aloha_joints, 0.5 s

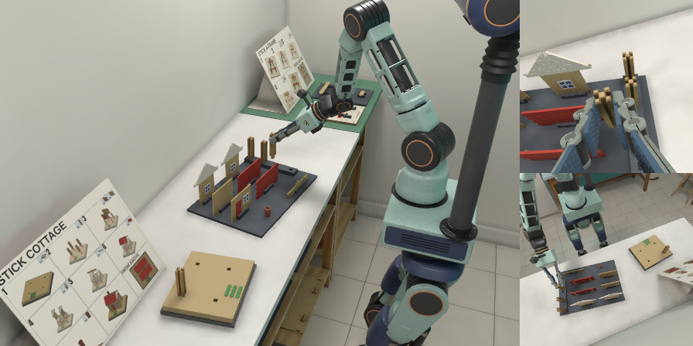R joints 18 34 -26 126 118 46 36, 533 -251 157, 77 0 -64, 0 -100 0, 17. Torso joints 428. Base. Camera -7 1289 1023, 31 -79 -53, -93 -36 0
[0.322, 0.586, -0.452, 2.202, 2.058, 0.811, 0.626, 0.13, 0.428, 0.000, 0.000, 0.000]

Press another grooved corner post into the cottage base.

[0.261, 0.457, -0.389, 2.180, 1.697, 0.853, 0.753, 0.00, 0.428, 0.000, 0.000, 0.000]
